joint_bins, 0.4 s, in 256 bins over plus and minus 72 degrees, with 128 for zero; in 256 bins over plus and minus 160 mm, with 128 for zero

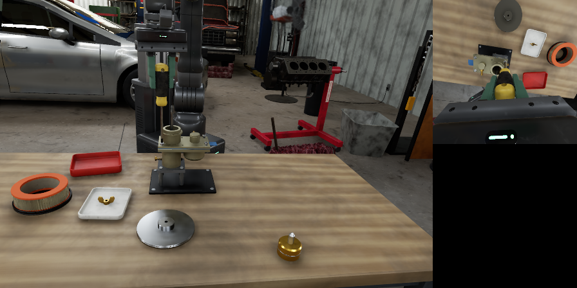R joints 47 18 72 1 89 -18, 321 -372 291, 1 0 -100, -49 -87 -1, 32. Torso joints 385. Base. Camera 863 -846 439, -56 73 -39, 77 63 7

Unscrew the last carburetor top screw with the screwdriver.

128 128 128 128 129 41 51 128 128 128 128
